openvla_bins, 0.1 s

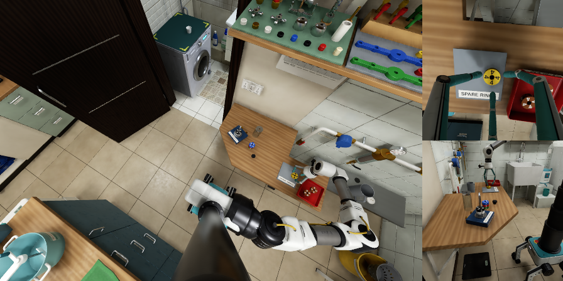R 662 269 1121, 0 36 93, 57 76 -30, 59, tips 0 -36 200, 31 18 199, -31 18 200. Base. Camera 1978, -1 -36 -93

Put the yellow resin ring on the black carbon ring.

128 128 128 128 128 128 85 128 128 128 128 128 128 128 128 128 128 128 128
